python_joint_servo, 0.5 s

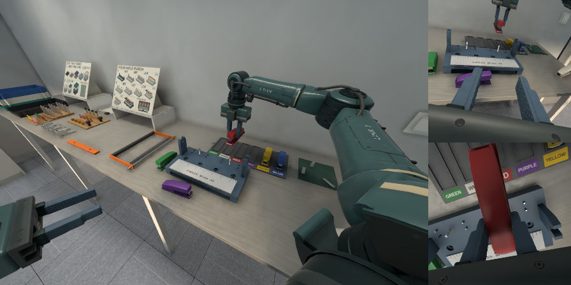R joints 105 54 -99 76 -82 95 -95, 525 -378 1036, 0 0 -100, -89 -45 0, 30. L joints 42 70 -50 129 -49 27 -57, 389 91 1072, 26 -95 -18, -97 -26 1, 48. Torso joints 393. Base. Camera 106 -44 1341, 72 -41 -55, -49 -87 0
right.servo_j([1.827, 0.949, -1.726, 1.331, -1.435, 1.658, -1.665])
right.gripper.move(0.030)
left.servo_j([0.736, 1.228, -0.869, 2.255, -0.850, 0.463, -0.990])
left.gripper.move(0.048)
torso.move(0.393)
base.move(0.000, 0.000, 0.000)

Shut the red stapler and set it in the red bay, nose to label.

right.servo_j([1.688, 0.943, -1.791, 1.121, -1.454, 1.488, -1.965])
right.gripper.move(0.020)
left.servo_j([0.735, 1.226, -0.869, 2.253, -0.850, 0.463, -0.991])
torso.move(0.394)
